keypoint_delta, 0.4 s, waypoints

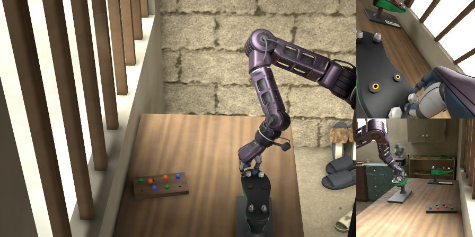R 199 1284 1454, 1 100 0, -94 1 -33, 12, tips 13 23 104, 13 57 105, 5 37 57, -8 35 51, -18 34 46. Base. Camera 1451, -1 59 81, 100 3 0

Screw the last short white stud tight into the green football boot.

R500500502486500522512500479t500499501i500500500m500499504r500499503l501500503 B500500500
